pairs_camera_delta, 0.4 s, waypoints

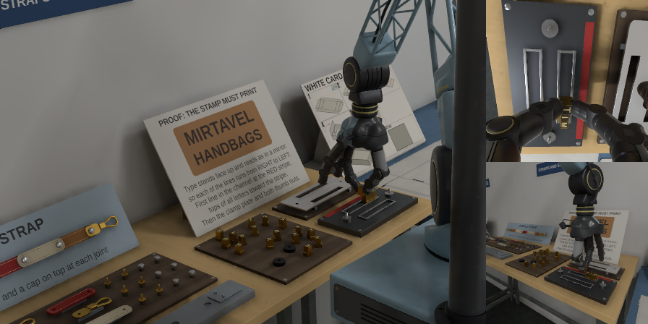R 285 52 1943, 2 92 38, -73 -25 64, 6, tips 0 -16 175, 30 95 176, 0 13 178, -30 94 177. Base. Camera 809, -6 -93 -35

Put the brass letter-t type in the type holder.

position x=+0 y=+2 z=+1 rotation rx=+0.1 ry=+0.3 rz=+0.0 grip=-6 thumb thumb_x=+0 thumb_y=+11 thumb_z=-5 index index_x=+0 index_y=+0 index_z=+0 middle middle_x=+0 middle_y=-18 middle_z=-8 ring ring_x=+0 ring_y=+0 ring_z=+0 | base forward=+0 left=+0 turn_left=+0.0
